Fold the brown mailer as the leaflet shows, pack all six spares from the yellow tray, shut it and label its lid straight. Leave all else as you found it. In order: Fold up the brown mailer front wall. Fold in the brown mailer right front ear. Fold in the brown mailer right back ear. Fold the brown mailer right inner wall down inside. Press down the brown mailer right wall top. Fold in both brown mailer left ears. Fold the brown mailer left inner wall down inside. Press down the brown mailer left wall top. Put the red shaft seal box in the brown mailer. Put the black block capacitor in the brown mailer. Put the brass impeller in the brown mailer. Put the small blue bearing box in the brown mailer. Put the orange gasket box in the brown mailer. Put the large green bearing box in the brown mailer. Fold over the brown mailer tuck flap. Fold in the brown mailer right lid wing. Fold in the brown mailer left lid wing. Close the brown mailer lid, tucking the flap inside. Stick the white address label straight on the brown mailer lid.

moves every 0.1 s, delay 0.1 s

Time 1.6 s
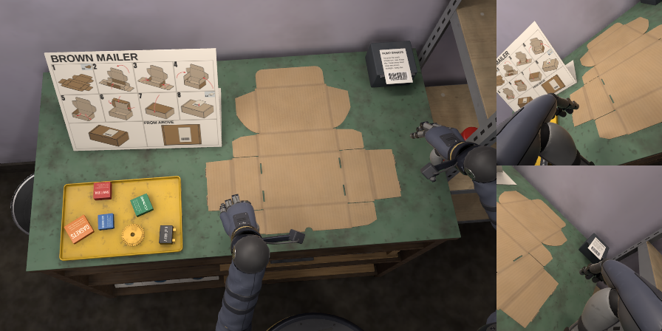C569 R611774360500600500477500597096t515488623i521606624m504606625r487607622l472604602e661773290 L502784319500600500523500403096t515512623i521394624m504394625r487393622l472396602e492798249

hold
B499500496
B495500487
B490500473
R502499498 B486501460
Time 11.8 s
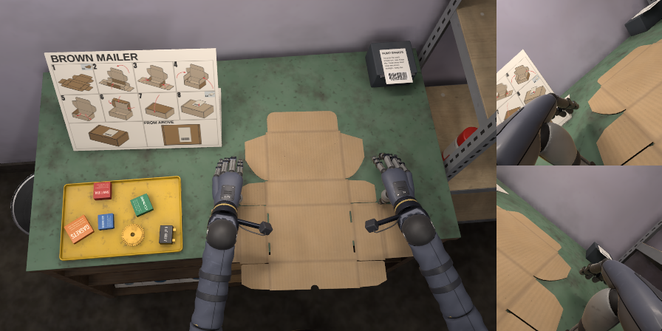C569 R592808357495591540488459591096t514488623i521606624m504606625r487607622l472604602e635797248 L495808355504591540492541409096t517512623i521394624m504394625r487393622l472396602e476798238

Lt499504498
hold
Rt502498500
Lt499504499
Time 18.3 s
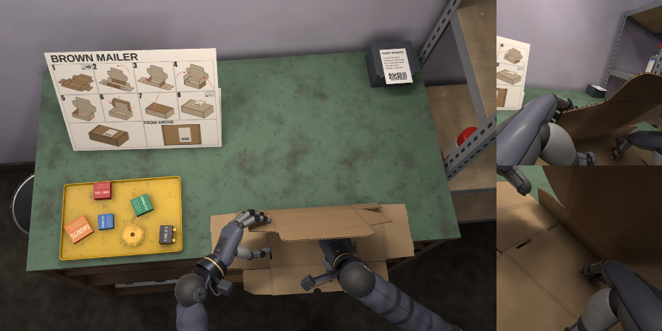C569 R552812306501600494479506598096t515488623i521606624m504608626r487607622l472604602e621799251 L513782319585551516503526404055t515489624i521420625m504417625r488416622l472414609e473801217

Rm500497500 L495487561474501485500
L496498558475500482500i500499500
Rm500500501 L497506555475499482500i500499500
L498514554475497482500
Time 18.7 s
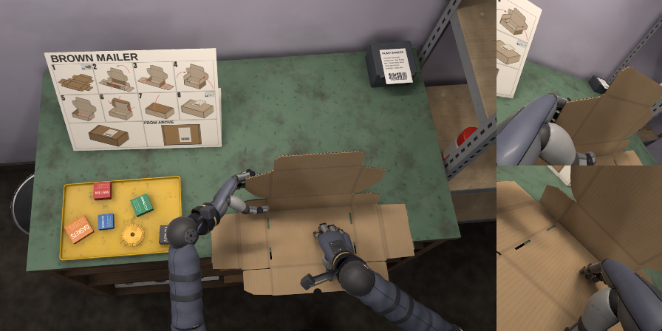C569 R552812307501600494479506598096t515488623i521606624m504606625r487607622l472604602e620799251 L512779343595531499503487401056t515489624i521418625m504417625r488416622l473414609e472793245

L498520552476495482500
L499516535483496488500
L500507514493498495500
hold
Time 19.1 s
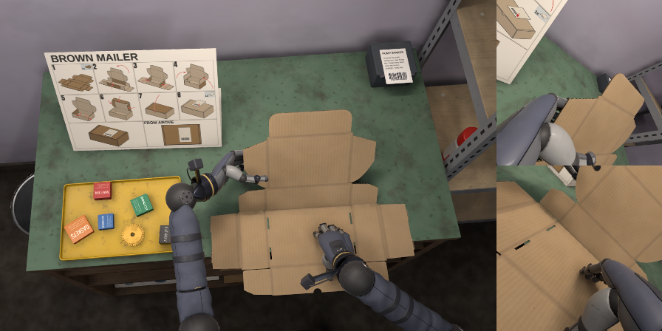C569 R552812307501600494479506598096t515488623i521606624m504606625r487607622l472604602e620799251 L512784357599513497502463407056t515489624i521417625m504417625r488416622l473414609e475787258

Rm500500501
hold
hold
L500502501
L500502502
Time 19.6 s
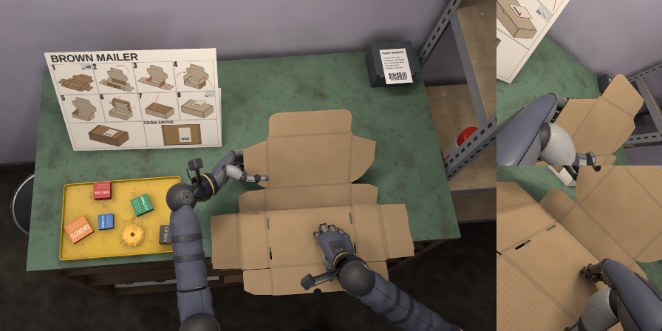C569 R552812307501600494479506598096t515488623i521606624m504606625r487607622l472604602e621799251 L512784357599513498503463407057t515489624i521417625m504417625r488416622l473414609e475788258

hold
hold
hold
Rm499500500 L477501500
L453502500
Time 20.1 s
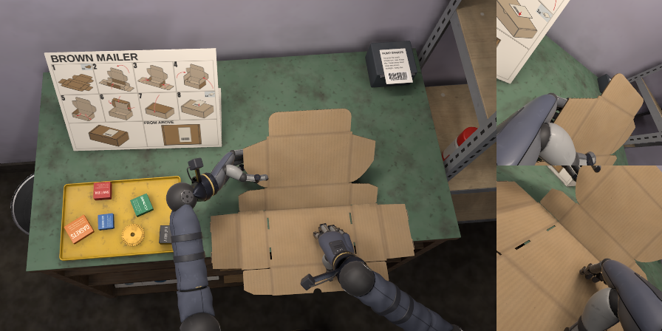C569 R552812307501600494479506598096t515488623i521606624m504606625r487607622l472604602e620799251 L511785358599513497502463407057t515489624i521417625m504417625r488416622l473415609e474787258

L442503500
L447503496501501502500t500504500i500496500m500496500r500497500l500496500
L467497477508509511500t500512500i500488500m500488500r500488500l500489497
Rm500500501 L487492457515517520500r500489500l500491497
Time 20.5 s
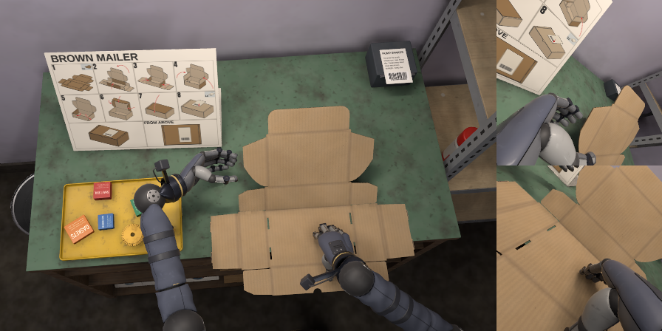C569 R552812307501600494479506598096t515488623i521606624m504606625r487607622l472604602e620799251 L488786356599516496502465406061t515491624i521415625m504415625r488414622l472411609e463782258

L496491447518521524500t500508500
R501503500499500500500 L499492447519522525500
R504500499503500501500 L509500458519522524500
R509495498508501501500 L520508470519523523500
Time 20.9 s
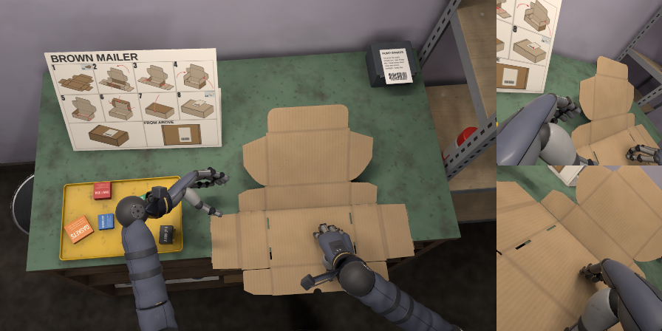C569 R552812307501600494479506598096t515488623i521606624m504607625r487607622l472604602e621799251 L486783336585548480484487402081t515501625i521406625m504406625r488405622l473407608e456784248

R512489497512501502500 L530514478519524523500
R512485497514500503500 L534517482519525522500
R512486496514500503500 L535519484519524521500
R513487496514501503500 L534519485520524521500
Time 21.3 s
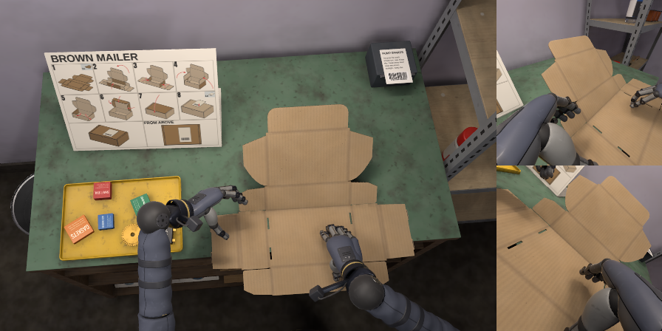C569 R556808306498599511480489597096t515488623i521606624m504606626r487607622l472604602e628799247 L496790325554580474452503412081t515501625i521406625m504406625r488405622l473407608e455785245

R514489492516502503500 L533516490520526518500
R515492489518503503500 L532512495520528514500
R516493487518503503500e529495472 L532511497520529512500
R515494487518503503500e528493472 L531512497520529512500
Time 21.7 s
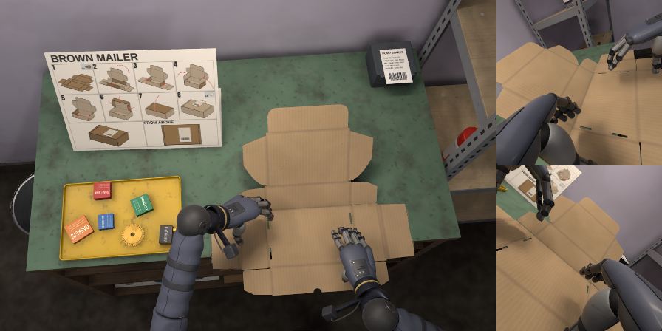C569 R563803303494593537484462591096t515488623i521606624m504606626r487607622l472604602e642798234 L510798321518598489418509444081t515501625i521406625m504406625r488405622l473407608e458786247

R515495488519504503500e525493470 L531512497520529513500
R514496486520504503500e522492469 L531512497518528512500
R511499478523503503500e523489471 L534514500513520508500
R506503470526501504500e520488473 L537516503507510504500
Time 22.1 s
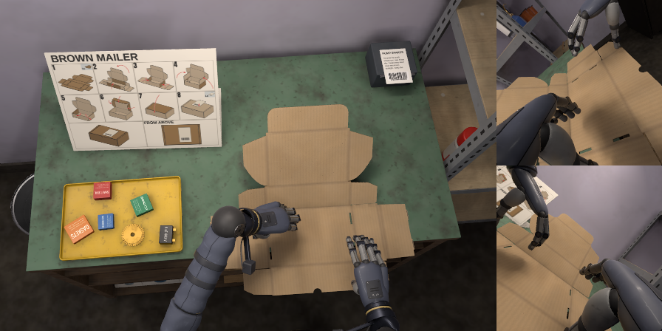C569 R569800298493577563491437577096t515488623i521606624m504606626r487607622l472604602e652794221 L523804321501599513401503485081t515501625i521406625m504406625r488405622l473407608e463786252

R502510469523500503500e513492478 L539519504503504502500
R500517473516500502500 L540521505
R500523486509500501500 L529520504
R500527500 L513516502
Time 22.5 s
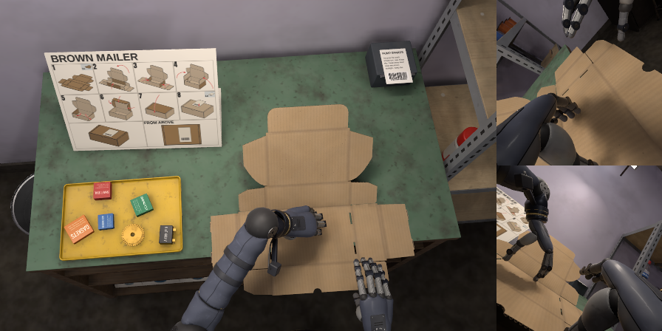C569 R570804287491556583494417555096t515488623i521606624m504606626r487607622l472604602e655792214 L540812322499599517400500491081t515501625i521405625m504406625r488405622l473407608e473789255

R499521506 L501512500
hold
R500503503 L498512500499500501500i501497500
Li502496500
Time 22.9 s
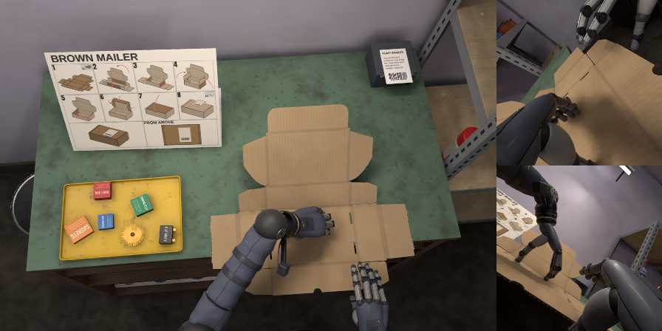C569 R570810288491554584494416554096t515488623i521606624m503606626r487607622l472604602e654792215 L542813323500598518400502491080t514502624i520408625m504406625r488405622l473407608e473789255

Li502495500
Lt502499500
Li502494499
R501500503
Li503493499
hold
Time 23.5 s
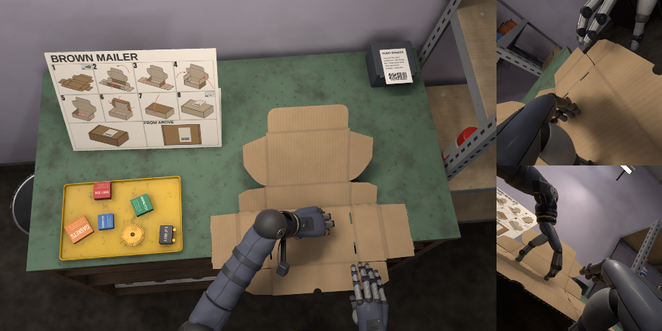C569 R570810288491554583494416554096t515488623i521606624m503606626r487607622l472604602e654792215 L542813323500598518400502491080t514502624i520407625m504406625r488405622l473407608e473789255

R500501502 Li503493499
L498511500
R499501506
R498501520 Lt502498501
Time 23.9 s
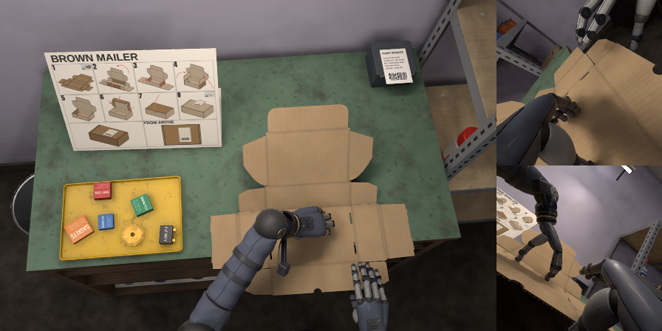C569 R570811288491554583494416554096t515488623i521606624m503606626r487607622l472604602e654793216 L542813323499598518400501491083t515502624i522403625m504406625r488405622l473407608e473789255

R498498529 Li501498500
R499485521499500500500 L498511500
R500472511497500500500 Li501499500
R500467510496500500500e502499508
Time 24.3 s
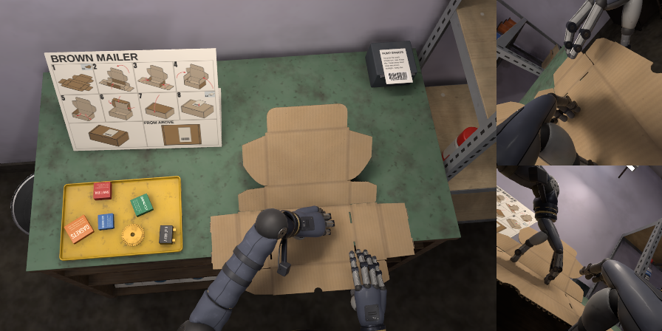C569 R570807296491555583494417555096t515484622i521606624m503606626r487607622l472604602e653793219 L542813323499598518400501491084t514502624i522402625m504406625r488405622l473407608e473789255

R499468515495500499500t501505502 Lt503497500i501501501
R498472522494500499500t500506502 Li501502501
R497478527494500499500t500507503
R498485531494500500500t500508503 Li501503501
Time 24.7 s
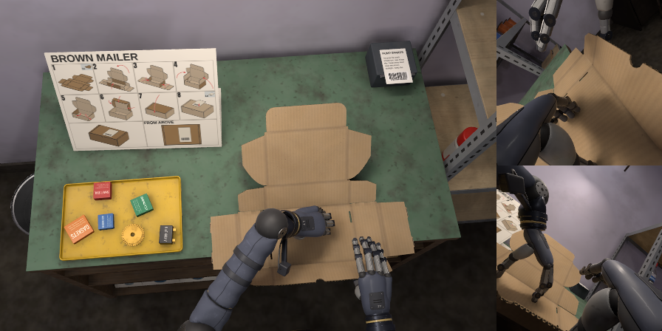C569 R569794303491562578493421562096t515483621i521606624m503606626r487607622l472604602e651794226 L542813323500598519400501491084t514502624i521402625m504406625r488405622l473406608e473789255

R498491533495500500500t501509503e492501526 Li501504501
R498499533497500500500t501511504e494499525 Lt503496501i501505501
R498504530498500500500t501513504 Lt504496501
R499508524498500500500t501513504 Li501506501
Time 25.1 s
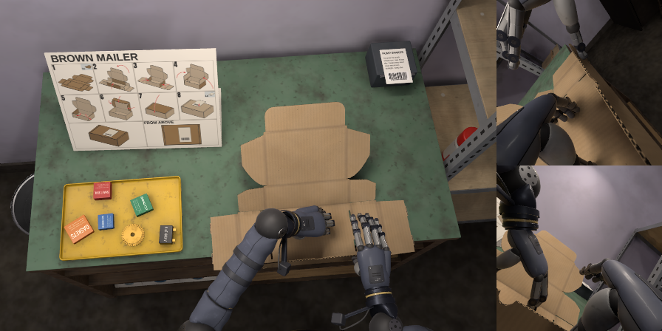C569 R568792316491567574493426567096t515483621i521606624m503606626r487607622l472604602e648794235 L542813323499598519400501491084t514502624i520402625m504406625r488405622l473406607e473789255

R500507512t501513504 Li502507501
R501499487502500500500t501512504
R502496464504500500500t501510503 Lt505495501i502508501
R503504455506501500500e511499467 Li502508501
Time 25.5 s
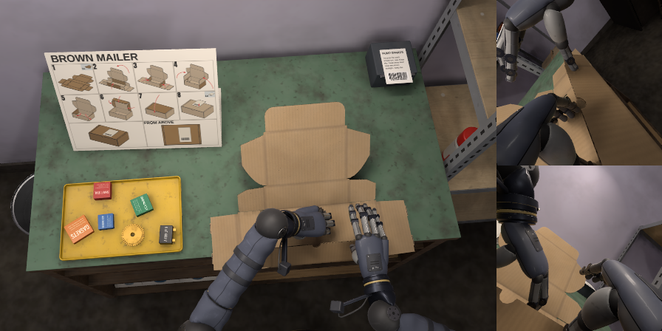C569 R568792315491567574492426566096t515493624i521606624m503606626r487607622l472604602e649795231 L542813323500598519400501491084t514503624i521402625m504406625r488405622l473406607e474789255

R502511460506500501500t501502500 Li502509501
R501510477504500501500t500498499 Lt505494502
Rt499493498 Li502510501
R499502500t499492498 Lt505493501i502510501
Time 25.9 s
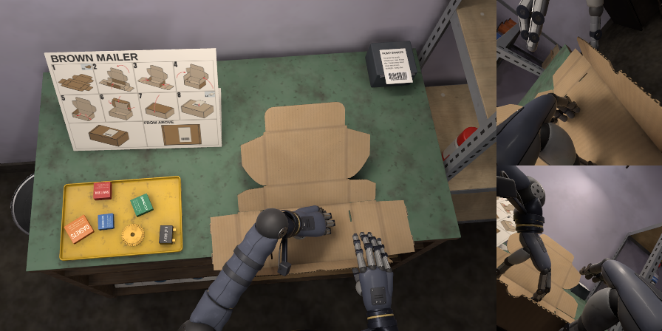C569 R569794301491561579494421561096t516495625i521606624m503606626r487607622l472604602e652794223 L542813323500598519400501491084t514503624i521403625m504406625r488405622l473406607e474789255

Lt503496501i501506501
Lt501493501i500506501m500501500
Lt501488501i500508501m500503500
R504503503497497499500t500499500 Lt501489501
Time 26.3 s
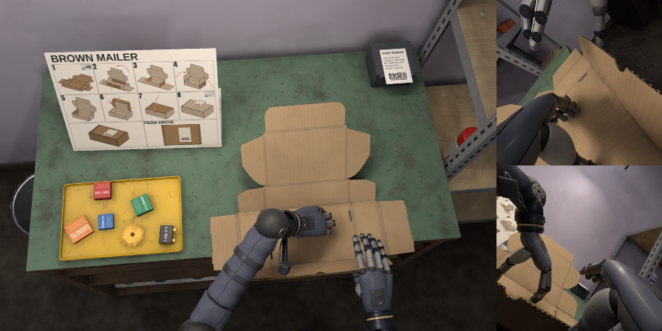C569 R569794301491561579494421561096t515489623i521606624m504606626r487607622l472604602e652794223 L542813323499598519400501491083t514503625i520403625m504406625r488405622l473406607e474789255

R518510511490488497500 Lt502490501i501508501
R530515517484480495500 Lt502492501i501507501m500499500
R535516519481476494500 Lt502495501i501505501
R530512522481481494500e549435534 Lt502496500i501504501m500498500
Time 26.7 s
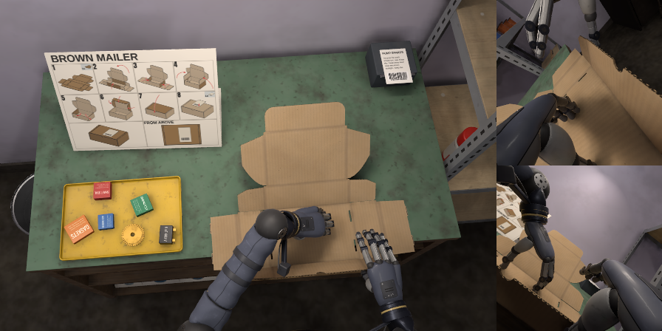C569 R577799305480574564476433570096t515488623i521606624m503606626r487607622l472604602e673775232 L542813323499598519400501491081t513501625i520404625m504408625r488405622l473405607e473789255

R515500531482495495500 Lt502497500i501503501
R499491538483507495500 Li501502501
R487491538482512494500 Lt502497501
R480494533480514493500 Lt502498501m500499500
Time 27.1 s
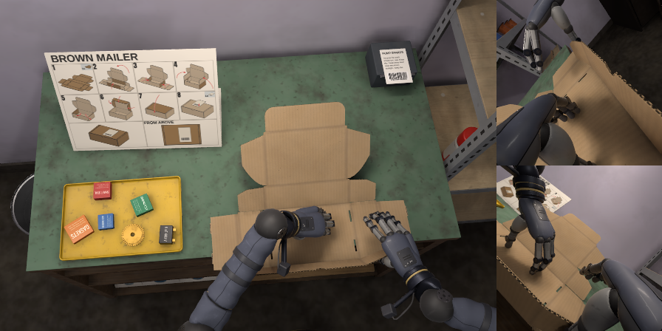C569 R583800316481588544468452581096t515487623i521606624m503606626r487607622l472604602e675768245 L542813323500598518400502491082t513502624i520404625m504406625r488405622l473405607e473789255

R471498524481514494500
R465504514482513495500t500502501e442519546
R464513501484512497500e445517533 Lt502494501i501503500m500501500
R477515496487509498500t501502501 Lt502491501i501505501m500502500
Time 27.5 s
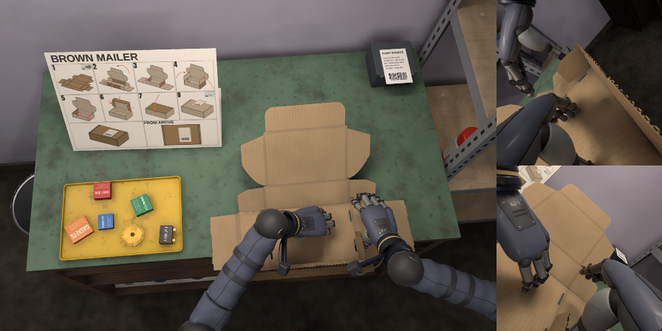C569 R571799325497598518484482597096t514488623i521606624m503606626r487607622l472604602e648778270 L542813323500598518400502491082t513502624i520405625m504406625r488405622l473405607e473789255

R512510502491502500500
R543503512494496503500t503500500 Lt502492501i501505501
R557501517496493504500 Lt502495501i501505501
R558500518496492505500t500499500 Lt502496501i501504501m500499500
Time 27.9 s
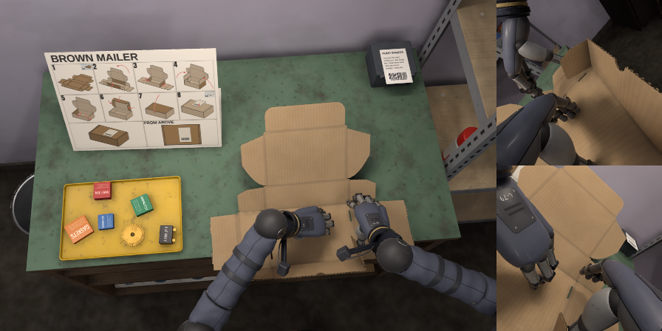C569 R578803326496600505485494599096t515489623i521606624m503606626r488607622l472604602e659773265 L542813323500598518400501491081t513501624i520404625m504407625r488405622l473405607e473789255

R556499517496492504500 Lt502496500i501503500
R549502519496493503500e534470483 Lt502495501
R528512523497493502500 Lt502493501i501504501
R509521526498494501500 Lt502495501i501503501
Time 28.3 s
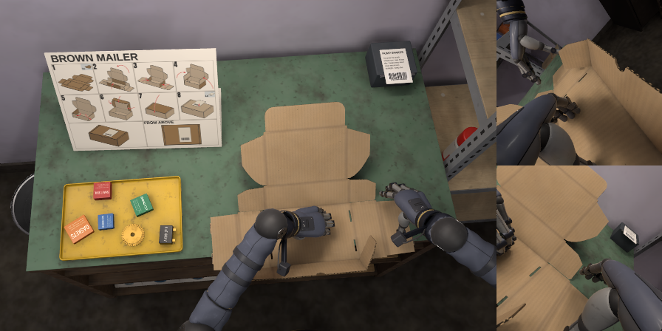C569 R598803332491600499475498597096t515488623i521606624m503606626r488607622l472604602e672763259 L542813323500598518400502491081t513502624i520404625m504407625r488405622l473405607e473789255

R500526527498494500500 Lt502496501
R495522523498495499500
R478510509498495499500 Lt502495501
R467497494498496498500 Lt502493501i501504501
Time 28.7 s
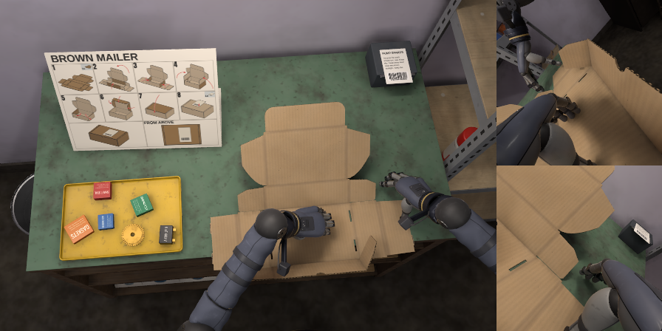C569 R599812343491599495465502594096t515488623i521606624m503606626r487607622l472604602e666766265 L542813323500598518400502491081t513502625i520405625m504407625r488405622l473405607e473789255

R475482479499499499500 Lt502491501i501505501m500501500
R479476468500503500500i503500500
R475481468501509498500i506500500 Li501501500
R469490475502515496500 Lt501492501
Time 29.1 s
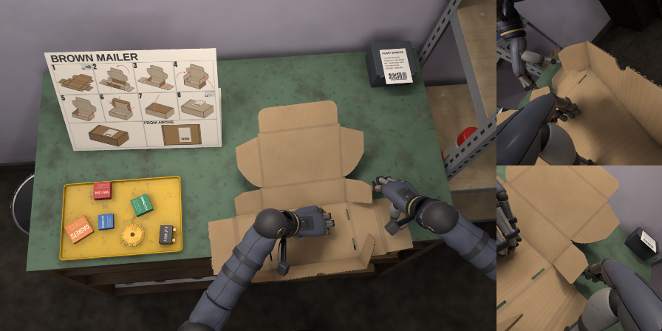C569 R589805333492600495468503595096t515488623i519605624m503606626r488607622l472604602e664767265 L542813323500598518400502491079t514502625i520408626m504407625r488405622l473405607e473789255

R464498481503515494500 Lt501494501i501501500
R463505486503513493500e461519518 Lt501495500m500499500
R466509492501509495500i501499501 Lt501496500i501500500
R469512497500506498500 Lt501497500
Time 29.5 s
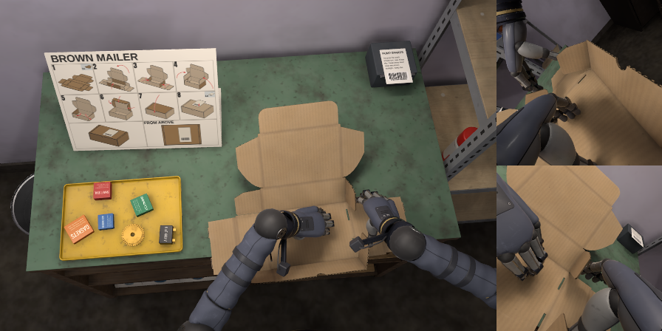C569 R574804326499600500488500599096t515488623i522606624m503606626r488607622l472604602e649775272 L542813323500598518400502491079t514501624i519407625m504407625r488405622l473405607e473789255

R471514498500505500500i501499500 Li502499500m500499500
R481511498501503500500t502500500 Lt501498501
R512501499504498501500
R542493500508494501500i500503499
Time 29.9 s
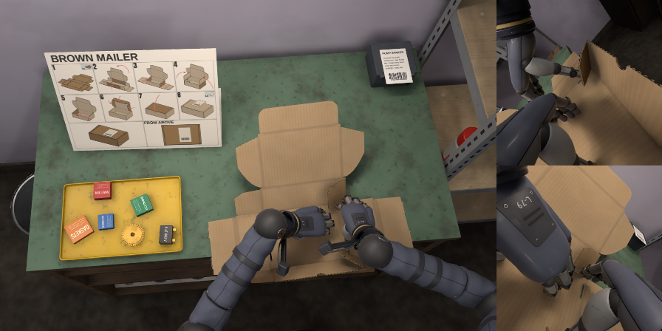C569 R565808325500600501493499600096t514488623i522602626m503606626r488607622l472604602e645778272 L542813323500598518400502491080t514502624i520407625m504406625r488405622l473405607e473789255

R556489499509492501500t501499500i499505498e563476471 Li501499500
R550489500508493501500e556472472
R528494501 Lt501497500
Rt499500500
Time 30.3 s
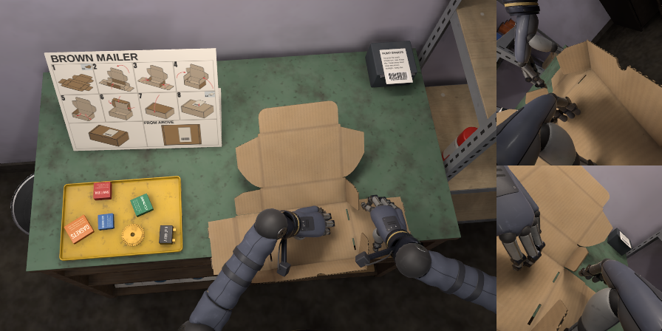C569 R586803324498599514483486598096t516487623i521602625m503606626r488607622l472604602e666769261 L542813323500598518400502491080t514502625i519408625m504406625r488405622l473405607e473789255

Ri500504499
R500501502500500500500
Lt501498500
hold
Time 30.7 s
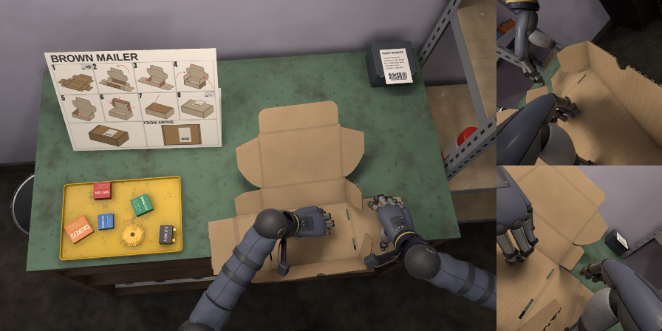C569 R587803324498599514483486598096t515487623i521605624m503606626r488607622l472604602e666769261 L542813323500598518400502491080t514502624i520407625m504406625r488405622l473405607e473789255

hold
Lt501498501
R500502501
hold
hold
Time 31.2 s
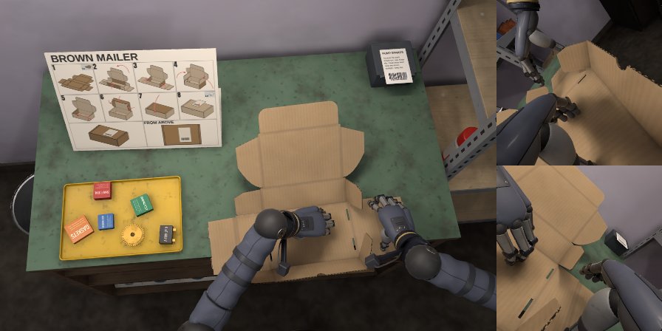C569 R587803324498599514483486598096t515487623i521606624m503606626r488607622l472604602e666769261 L542813323500598518400502491080t514502624i519408625m504406625r488405622l473405607e473789255

L495495492497492503500e500504494
L492480485495483506500t501500500i501496500m500498500r500498500l500497499
L492472482493476509500t501506499i501494500m500493500r500494500l499494497
R503499498502500501500t500504501i500493501m501496499r500496500l500497502 L491476479490472512500t501510499i500490499m500489500r500493500l500493496
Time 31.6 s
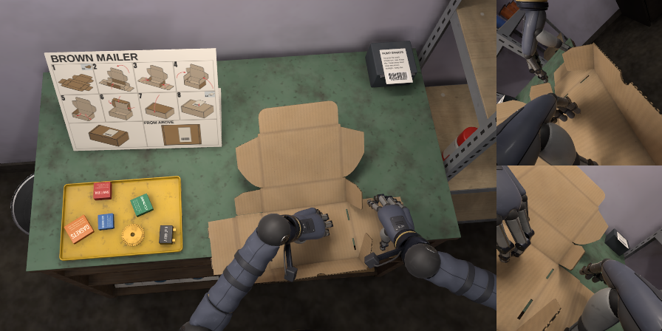C569 R587804325498599513483486598096t515487623i521606624m503606626r488607622l472604602e666769261 L539806318489599510405493470084t515502624i521403625m504403625r487402622l472403606e474790254

R517498492513500504500t500511501i500492501m501489499r500489500l500492504 L491480478489470514500t500510499i500494500m500490500r500493500l500493496
R531496485524499507500t500508501i500493500 L492482481489470513500i500496500r500494500l500496498e511494515
R535495482527498508500t500506500i500495500r500495500l500498501 L497488485493471508500i500498500l499498499e506494512
R531495483525498508500t500504501r500498500l500499501 L502494489497472503500e507500503
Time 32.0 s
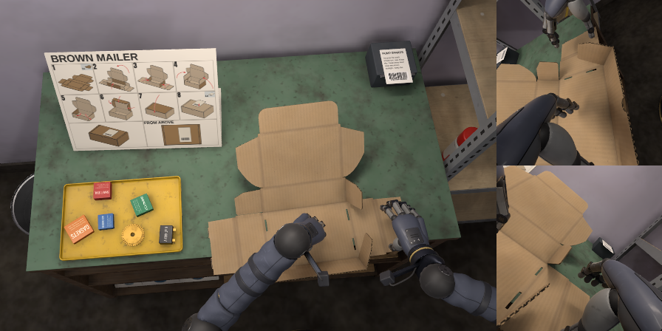C569 R597802321489591540485458590084t515497624i521596625m504596625r488596622l472597606e679763244 L536799309473596488429472435096t515512623i521396625m504394626r487394622l472396602e477788259

R525499485524499507500t500502500 L503499491499473501500e508503499
R519504487523500507500 L503500492499475500500e504500501
R517509488522501508500e500508465 L504500493500475500500l501500500e502499503
R516512488522502509500e495515470 L504500492500474500500e502498505
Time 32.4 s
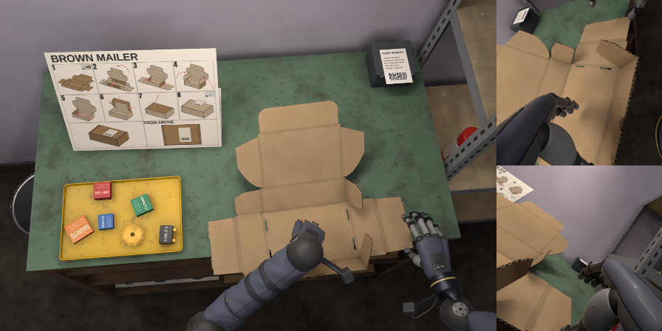C569 R606802316481571568491429570081t515499624i521595625m504595625r488595622l472595607e684760227 L537799305480595478460471413096t515512623i521394624m504393626r487393622l472396602e480788259

R516514487523503509500e491518479 L505499491500473500500e496491511
R512513488522503508500e489519487 L505504492500474500500e485480519
R505508493513501505500 L504520495499478500500e483483513
R501503498 L503531498499484500500e491497500
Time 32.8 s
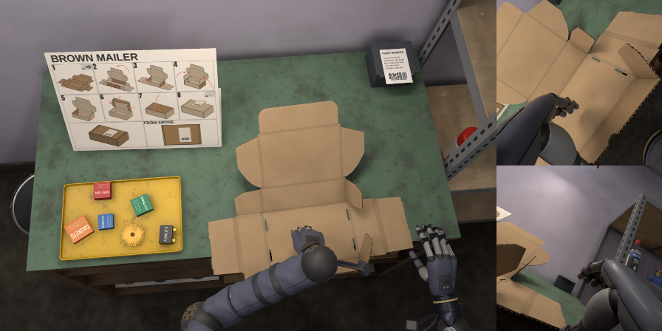C569 R611805312477546585501412548081t515499624i521594625m504595625r488595622l472595607e680766221 L540802301489595472495471404096t515512623i521394624m504393626r487393622l472396602e475783264

L502529499
L501521499500498500500
L500511499
hold
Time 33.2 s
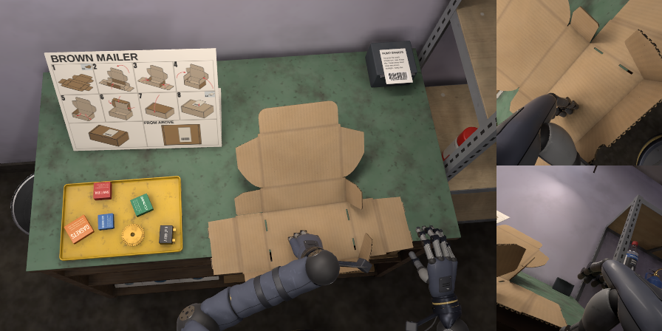C569 R611805312477546586501412548081t515499624i521594625m504595625r488595622l472595607e680766221 L541809301491596473502473404096t514514622i521394624m503395625r487393622l472396602e474784262

Lt501498501
hold
Lm501498501
R500503501503501501500 Lt502495502
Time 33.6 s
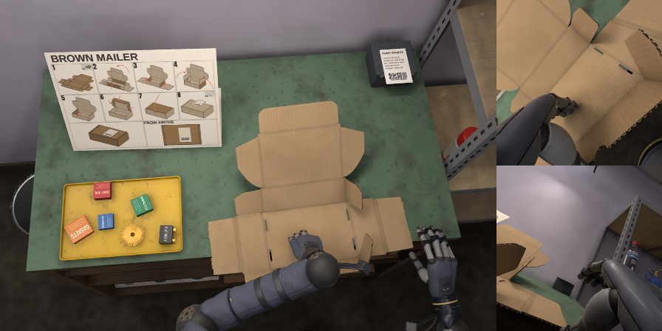C569 R611805312477546586501412548081t515499624i521594625m504595625r488595622l472595607e680766221 L541810301491596474502474403096t514516622i521394624m503395624r487393622l472396602e474784262

R501511500511502504500 Lt502494502m502497501
R500516502516502505500 Lt502494502
R497513510511501503500 Lt501494502m502497502
R497502518501501502500 Lt501495502
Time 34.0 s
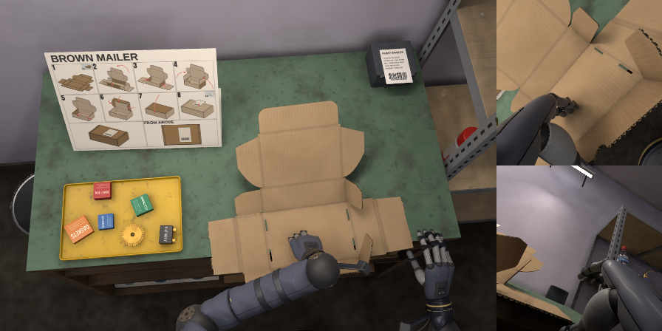C569 R611810313477530593507406532081t515499624i521594625m504595625r488595622l472595607e673776221 L541810301491596474502474403096t515513623i521394624m504394625r487393622l472396602e474784262

R499484517490500505500 Lt501495502
R500472512482499509500 Lt501494502
R499470510477499511500 Lt501493502m502496501
R497474512473499512500e517475502 L499509500t501493502
